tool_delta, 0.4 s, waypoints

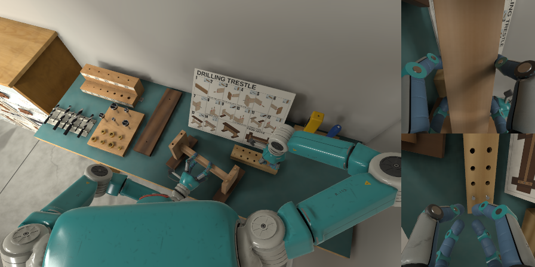R 216 900 308, 0 100 -1, 94 0 33, 19, tips 0 -16 123, 16 0 123, 0 16 123, -16 0 123. L -51 924 314, 58 3 81, -56 -71 42, 78, tips 0 48 123, 44 0 123, 0 -43 122, -49 0 122. Base. Camera 1025, -6 90 44, 100 7 0

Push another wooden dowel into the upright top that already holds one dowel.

R482533515500500496501t500500499i500500500m500500500r499500500 L500501500500500500485t500456485i440495464m508558461r554497474 B500500500
